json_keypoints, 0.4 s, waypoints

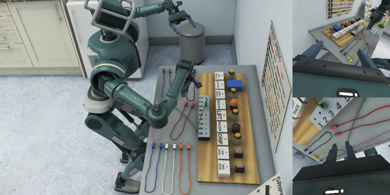R 397 -97 131, -6 20 -98, -42 -89 -16, 27. L 391 377 225, 53 -76 -39, -82 -57 1, 110. Base. Camera 474 -1379 1293, -16 72 -67, 99 12 -11
{"right": {"points": [403.3, -120.7, 248.6, 406.5, -75.6, 135.0, 386.7, -117.5, 127.5]}, "left": {"points": [327.8, 467.6, 271.5, 337.5, 339.7, 224.9, 444.1, 414.1, 224.3]}, "base": [0.0, 0.0, 0.000]}

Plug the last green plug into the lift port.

{"right": {"points": [402.3, -137.6, 198.5, 369.0, -71.4, 101.3, 340.3, -108.4, 97.2]}, "left": {"points": [327.0, 467.6, 270.1, 337.9, 339.2, 225.2, 443.9, 414.4, 223.8]}, "base": [-0.3, -0.1, 0.000]}
